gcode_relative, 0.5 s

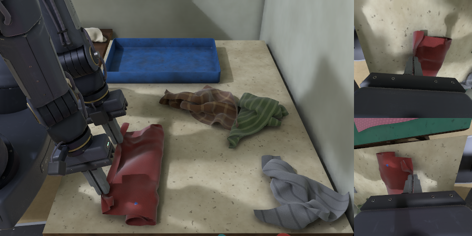R 302 -160 38, 27 -4 -96, -96 11 -28, 3. L 330 4 37, 28 -3 -96, 95 -11 28, 2. Base. Camera 398 -712 611, 9 80 -59, 99 -11 0

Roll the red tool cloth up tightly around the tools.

T1 G91 G1 X0.9 Y-0.6 Z-14.5 A0.4 B-0.5 C0.1 S3.2
T2 G91 G1 X0.6 Y-0.6 Z-14.5 A-0.1 B-0.5 C-0.4 S3.0
